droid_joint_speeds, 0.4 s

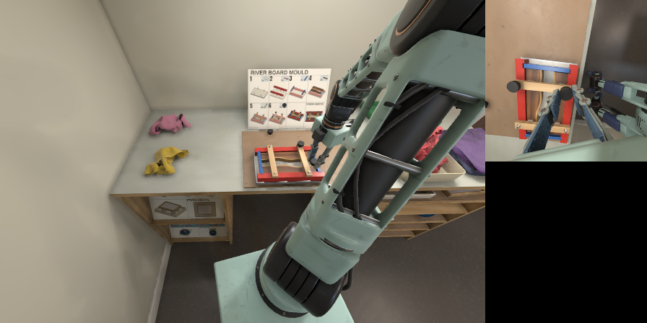R joints 52 21 16 116 -9 44 -131, 365 -264 130, 1 -1 -100, -98 -17 0, 28. Torso joints 378. Base. Camera -6 117 669, 62 -15 -77, -24 -97 0

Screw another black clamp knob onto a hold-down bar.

[0.07, 0.00, 0.09, 0.15, -0.06, -0.12, -0.44, 0.86, 0.000, 0.000, 0.000, 0.000]
